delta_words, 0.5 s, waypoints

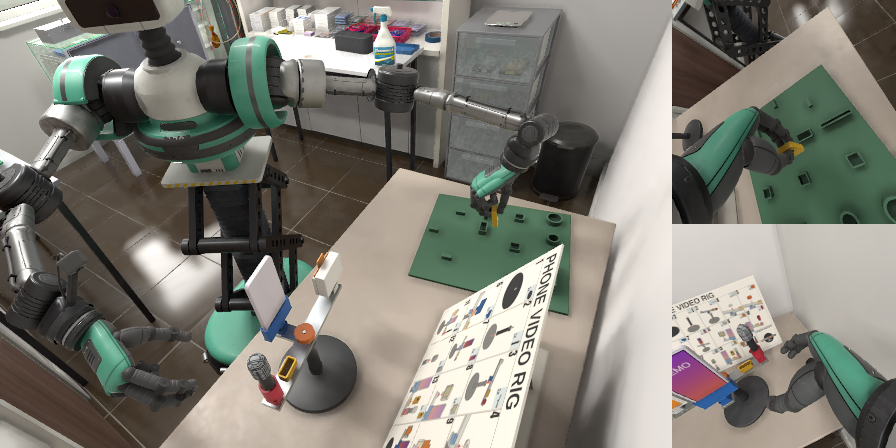R -291 509 281, 72 64 26, 33 1 -94, 72, tips 14 3 124, 24 90 126, 6 91 125, -10 40 66, -21 39 60. L 296 626 681, 25 96 -12, 91 -28 -31, 7, tips 15 -36 124, 23 -58 125, 6 -58 125, -9 -41 57, -21 -40 52. Base. Camera 721, -8 68 73, 99 12 0

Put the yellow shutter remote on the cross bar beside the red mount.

R right 0t500500500i500500500m500500500r500500500l501500499 L left 11 up 5 near 10 ccw 5 close 7t502488496i499507498m500507497r499499499l500499499 B500500500
